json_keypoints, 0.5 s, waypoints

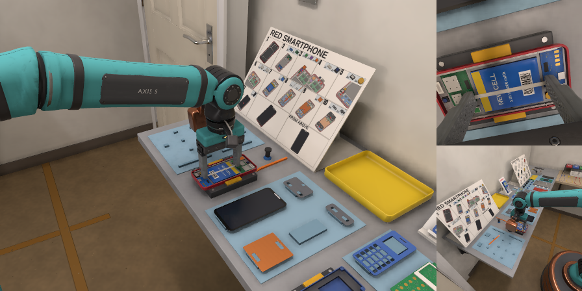R 661 -51 36, 0 0 -100, -98 18 0, 86. Camera 195 -590 594, 53 63 -57, 76 -65 0
{"arm": {"points": [660.8, -50.7, 155.6, 713.1, -60.5, 35.7, 609.1, -41.5, 35.4]}}

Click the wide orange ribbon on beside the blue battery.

{"arm": {"points": [677.8, -32.0, 175.7, 739.4, -32.6, 55.1, 613.7, -32.2, 56.4]}}
